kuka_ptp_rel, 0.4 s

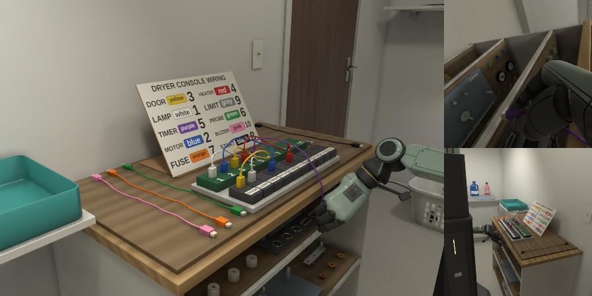R joints 107 -13 101 38 -65 -125, 70 -407 745, -21 -59 -78, 98 -12 -17, 0, tips 15 46 148, 23 70 150, 8 53 76, -13 50 69. Torso joints 697. Base. Camera 949 -103 1267, -76 -57 -32, -60 80 0

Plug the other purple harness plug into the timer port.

PTP_REL {A1 0.15, A2 -1.21, A3 1.41, A4 0.08, A5 0.20, A6 -0.03}
